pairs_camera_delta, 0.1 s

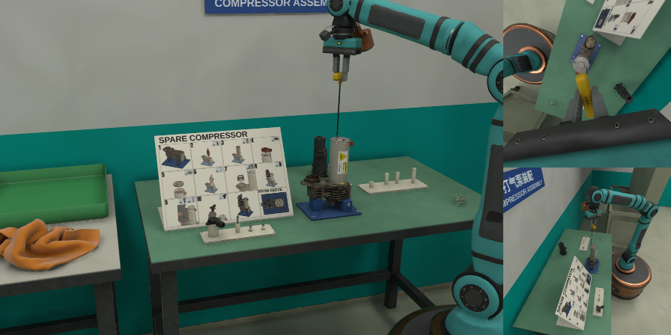R 280 -286 1650, 0 94 33, -82 -19 54, 17. Camera 1444, 0 -95 -32

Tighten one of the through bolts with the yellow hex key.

position x=+0 y=+1 z=+1 rotation rx=-0.3 ry=+35.9 rz=+11.7 grip=-17
